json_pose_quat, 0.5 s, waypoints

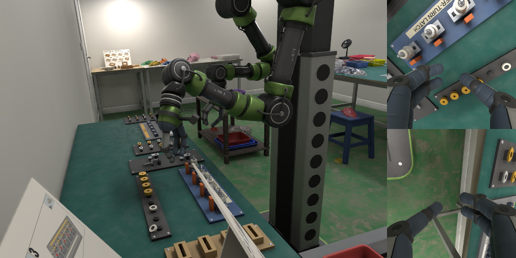R 224 -198 45, 47 7 -88, 87 12 48, 26, tips 0 -22 145, 12 21 147, -12 21 147. L 514 239 113, -6 -5 -100, 69 72 -7, 24, tips 0 21 145, 12 -20 146, -12 -20 146. Base. Camera 706 1007 450, -30 -90 -31, -94 33 -6
{"right": {"position": [0.224, -0.198, 0.045], "rotation": [0.162, 0.637, 0.730, 0.186], "gripper": 0.026, "thumb": [0.000, -0.022, 0.145], "index": [0.012, 0.021, 0.147], "middle": [-0.012, 0.021, 0.147]}, "left": {"position": [0.514, 0.239, 0.113], "rotation": [0.018, -0.371, -0.928, 0.032], "gripper": 0.024, "thumb": [0.000, 0.021, 0.145], "index": [0.012, -0.020, 0.146], "middle": [-0.012, -0.020, 0.146]}, "base": [0.000, 0.000, 0.000]}

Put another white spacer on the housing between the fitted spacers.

{"right": {"index": [0.012, 0.020, 0.147]}, "left": {"position": [0.604, 0.323, 0.064], "rotation": [0.016, -0.505, -0.863, 0.023], "index": [0.012, -0.019, 0.146], "middle": [-0.012, -0.021, 0.146]}}
